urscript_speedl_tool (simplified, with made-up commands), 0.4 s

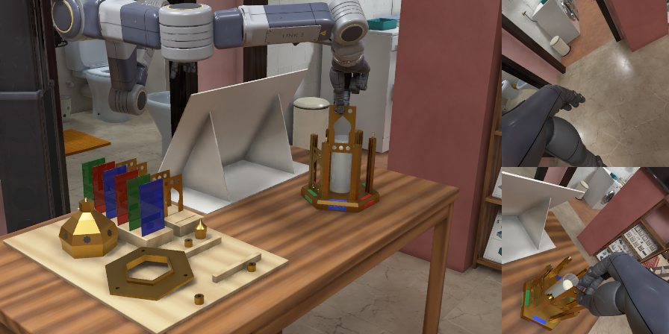R 196 316 1306, 3 100 8, 22 -9 97, 0, tips 15 42 124, 24 53 125, 6 54 125, -10 42 56, -22 42 51. L -223 382 2055, 0 100 0, -45 0 -89, 96, tips 15 12 123, 21 -106 124, 4 -106 125, -13 -107 122, -28 -104 102. Base. Camera 553, 0 33 94, 100 -1 0

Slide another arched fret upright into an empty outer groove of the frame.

right: speedl(in_tool([-0.001, -0.020, 0.195, -0.25, 0.00, 0.00]), a=5)
right: rq_move(254)
right: set_thumb([0.000, 0.000, 0.000])
right: set_index([0.000, 0.000, 0.000])
right: set_middle([0.000, 0.000, 0.000])
right: set_ring([0.000, 0.000, 0.000])
right: set_little([0.000, 0.000, 0.000])
left: speedl(in_tool([0.000, 0.000, 0.000, 0.00, 0.00, 0.00]), a=5)
left: rq_move(0)
left: set_thumb([0.000, 0.000, 0.000])
left: set_index([0.000, 0.000, 0.000])
left: set_middle([0.000, 0.000, 0.000])
left: set_ring([0.000, 0.000, 0.000])
left: set_little([0.000, 0.000, 0.000])
set_base([0.000, 0.000, 0.000])
